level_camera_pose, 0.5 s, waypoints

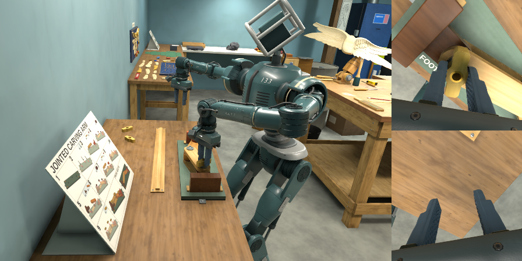R -55 471 1550, -2 100 -1, -78 -1 63, 44. L 64 526 993, 0 100 -1, -63 0 78, 25. Base. Camera 631, 2 38 93, 100 -6 0
R486618638498600499422499563044 L516632498500600499437500578025 B500500500

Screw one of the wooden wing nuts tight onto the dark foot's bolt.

L516632498500600499437500578058
